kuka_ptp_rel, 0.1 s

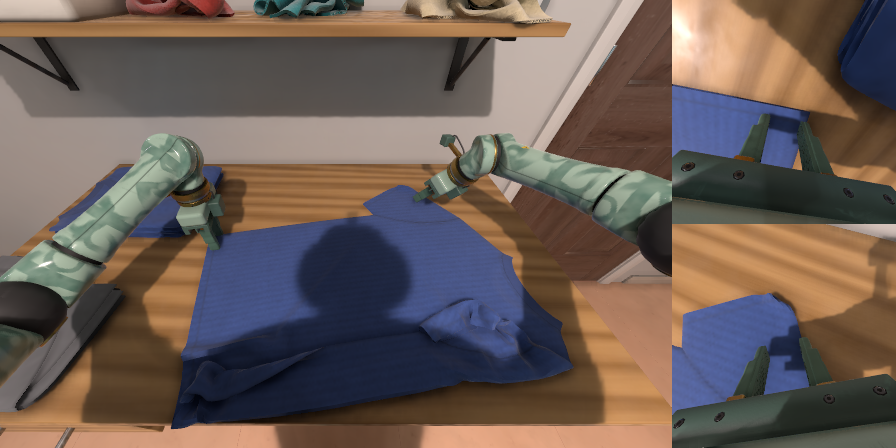R joints 100 34 -95 56 -95 55 -33, 765 -245 787, 45 32 -83, 59 -81 1, 38. L joints 72 34 -42 82 110 -139 4, 610 283 778, -1 0 -100, 98 17 -1, 35. Torso joints 172. Base. Head 0 45. Camera 227 0 1205, 71 0 -70, 0 -100 0

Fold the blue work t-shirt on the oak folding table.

R: PTP_REL {A1 -0.30, A2 -0.01, A3 -0.06, A4 0.32, A5 -0.21, A6 -0.45, A7 0.53}
L: PTP_REL {A1 -0.26, A2 -0.23, A3 0.09, A4 -0.13, A5 -0.55, A6 0.31, A7 -0.29}
